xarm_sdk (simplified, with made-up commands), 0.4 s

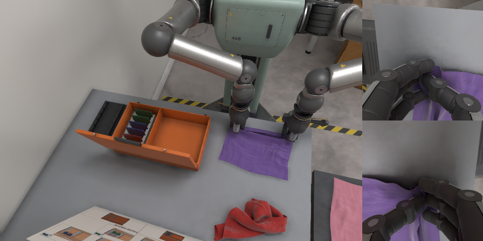R 397 16 20, -3 1 -100, -100 1 3, 0, tips 0 -6 142, 23 5 144, 0 11 146, -23 6 144. L 386 221 21, -4 0 -100, 100 -1 -4, 0, tips 0 7 145, 23 5 144, 0 -10 148, -23 2 145. Base. Camera 959 26 896, -51 -23 -83, -29 95 -9
right.set_servo_cartesian([397.2, 16.3, 19.7, 178.1, 0.8, -90.3])
right.set_gripper_position(0)
right.move_thumb(0.0, -6.3, 141.8)
right.move_index(23.0, 4.7, 144.3)
right.move_middle(0.0, 10.6, 146.0)
right.move_ring(-23.0, 5.5, 144.3)
left.set_servo_cartesian([385.8, 221.5, 20.7, -177.4, -0.2, 89.7])
left.set_gripper_position(0)
left.move_thumb(0.0, 7.0, 145.3)
left.move_index(23.0, 5.2, 143.9)
left.move_middle(0.0, -10.0, 148.4)
left.move_ring(-23.0, 1.6, 145.3)
base.move(0.0, 0.0, 0.0)

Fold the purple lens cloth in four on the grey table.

right.set_servo_cartesian([397.0, 16.4, 43.1, 178.2, 0.8, -90.3])
right.move_thumb(0.0, -0.3, 139.8)
right.move_index(23.0, 3.4, 144.3)
right.move_middle(0.0, 4.0, 143.7)
right.move_ring(-23.0, 4.1, 143.8)
left.set_servo_cartesian([386.7, 222.1, 43.9, -178.1, 0.0, 89.7])
left.move_thumb(0.0, -6.6, 138.7)
left.move_index(23.0, 4.8, 144.0)
left.move_middle(0.0, 2.9, 144.0)
left.move_ring(-23.0, 4.3, 144.1)
